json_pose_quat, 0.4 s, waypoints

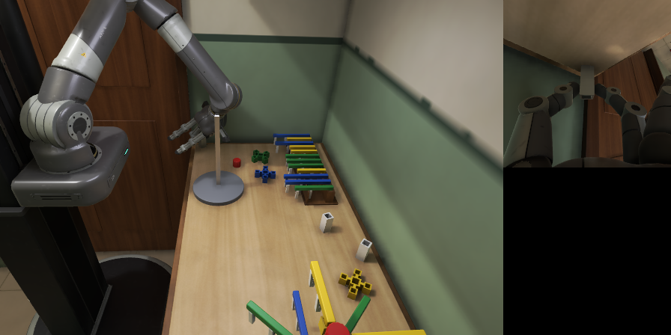R 365 370 62, -34 48 -81, -81 -59 -1, 21, tips 0 -24 176, 30 122 159, 0 21 179, -30 122 159. Base. Camera 473 -698 675, 7 81 -58, 100 -6 4
{"arm": {"position": [0.365, 0.370, 0.062], "rotation": [0.143, -0.849, 0.428, 0.273], "gripper": 0.021, "thumb": [0.000, -0.024, 0.176], "index": [0.030, 0.122, 0.159], "middle": [0.000, 0.021, 0.179], "ring": [-0.030, 0.122, 0.159]}, "base": [0.000, 0.000, 0.000]}

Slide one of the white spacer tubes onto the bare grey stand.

{"arm": {"position": [0.365, 0.371, 0.063], "gripper": 0.003, "thumb": [0.000, -0.014, 0.172], "index": [0.030, 0.116, 0.165], "middle": [0.000, 0.005, 0.172], "ring": [-0.030, 0.116, 0.165]}}
